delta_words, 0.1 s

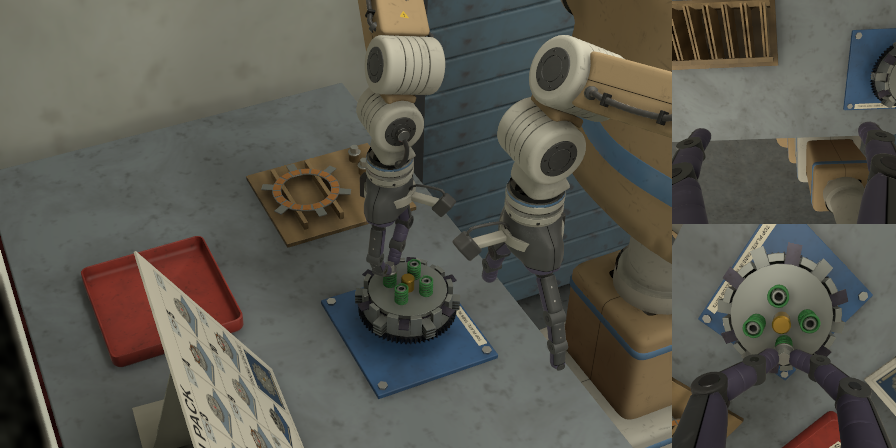R 44 1006 1122, 0 100 0, -49 1 -87, 7, tips 0 -12 146, 0 12 147. L 183 879 891, 0 100 0, -39 0 92, 126, tips 0 75 146, 0 -74 147. Base. Camera 1128, -2 64 77, 100 3 0

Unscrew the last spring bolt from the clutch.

R right 0 ccw 27 close 7t500517492i500476488 L right 0 tipaway 0 B500500500
